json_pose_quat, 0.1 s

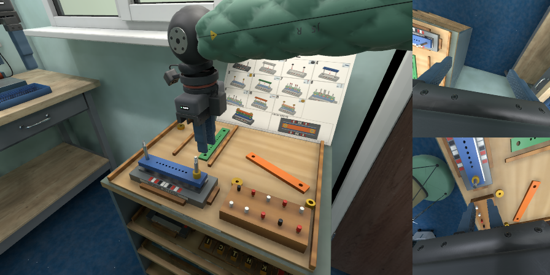R 645 -29 169, -2 -7 -100, 99 -13 -1, 24. L 589 405 324, 0 0 -100, 0 100 0, 110. Base. Camera 310 -170 431, 76 32 -56, 37 -93 -3
{"right": {"position": [0.645, -0.029, 0.169], "rotation": [0.023, 0.752, 0.659, -0.030], "gripper": 0.024}, "left": {"position": [0.589, 0.405, 0.324], "rotation": [0.001, 0.000, -1.000, 0.001], "gripper": 0.110}, "base": [0.000, 0.000, 0.000]}

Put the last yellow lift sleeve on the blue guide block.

{"right": {"position": [0.654, -0.077, 0.156], "rotation": [0.034, 0.759, 0.648, -0.045]}, "left": {"position": [0.590, 0.404, 0.324]}}
